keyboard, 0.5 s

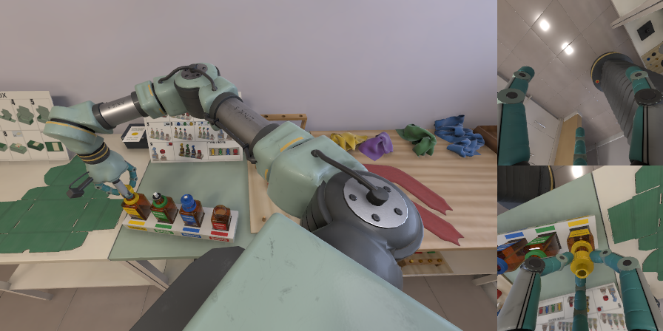R -366 486 343, 0 100 3, -66 -2 75, 29, tips 0 -20 146, 21 13 146, -20 12 146. L -483 310 -246, 1 100 0, 14 0 99, 142, tips 0 82 147, 71 -41 147, -71 -41 147. Base. Head -52 47. Camera 659, 0 74 68, 100 0 0

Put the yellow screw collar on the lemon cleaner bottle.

R> f3 w1 x14 thumb 0 0 1 middle -2 1 1
